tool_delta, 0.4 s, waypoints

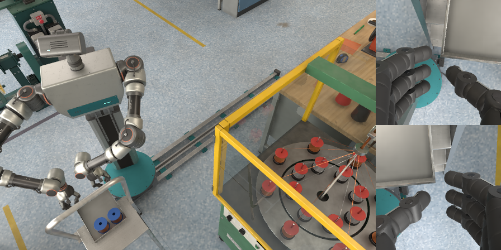R -727 1455 593, 5 97 -23, -78 -10 -62, 16, tips 0 -18 145, 23 16 146, 0 16 146, -23 16 146. L -573 1455 719, 21 97 -9, -75 10 -65, 16, tips 0 18 145, 23 -16 147, 0 -16 147, -23 -16 147. Base. Camera 2277, -4 79 61, 100 5 0

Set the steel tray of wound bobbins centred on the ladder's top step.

R506498518500499500499t500501500i500501500m500501500r500500500 L507502518500500500500t500500500i500500500m500500500r500500500 B500500500
